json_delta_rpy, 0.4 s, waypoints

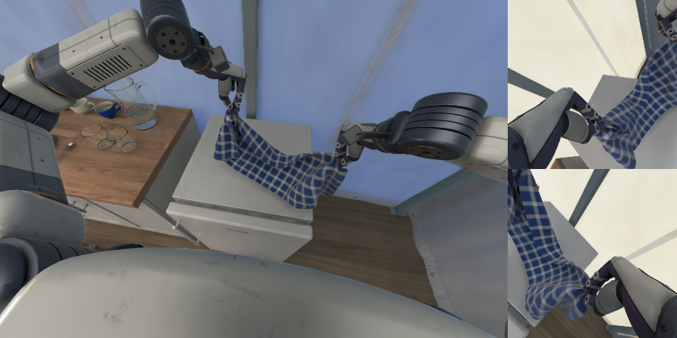R 438 -166 236, 0 0 -100, 97 24 0, 0, tips 16 30 124, 23 45 124, 6 43 123, -10 43 56, -22 42 51. L 513 136 302, 1 0 -100, -82 57 -1, 0, tips 15 -33 125, 24 -46 124, 6 -49 125, -10 -43 56, -22 -42 51. Base. Camera 121 12 591, 56 10 -83, 17 -98 0

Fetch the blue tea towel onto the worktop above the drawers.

{"right": {"position": {"x": 11.8, "y": -61.9, "z": 72.2}, "rotation": {"roll": 0.0, "pitch": 0.0, "yaw": 12.7}, "thumb": {"thumb_x": 2.7, "thumb_y": 31.0, "thumb_z": -12.3}, "index": {"index_x": -5.5, "index_y": -13.3, "index_z": -7.2}, "middle": {"middle_x": -1.8, "middle_y": -10.8, "middle_z": -6.4}, "ring": {"ring_x": -0.1, "ring_y": 0.3, "ring_z": -0.2}, "little": {"little_x": 0.4, "little_y": 0.0, "little_z": 0.0}}, "left": {"position": {"x": -50.8, "y": 81.9, "z": 19.3}, "rotation": {"roll": 0.1, "pitch": 0.3, "yaw": -0.1}, "thumb": {"thumb_x": 4.1, "thumb_y": -35.8, "thumb_z": -16.1}, "index": {"index_x": -6.2, "index_y": 14.3, "index_z": -7.7}, "middle": {"middle_x": -1.0, "middle_y": 14.3, "middle_z": -9.1}, "ring": {"ring_x": 0.0, "ring_y": 0.3, "ring_z": -0.1}, "little": {"little_x": 0.4, "little_y": 0.0, "little_z": 0.0}}}
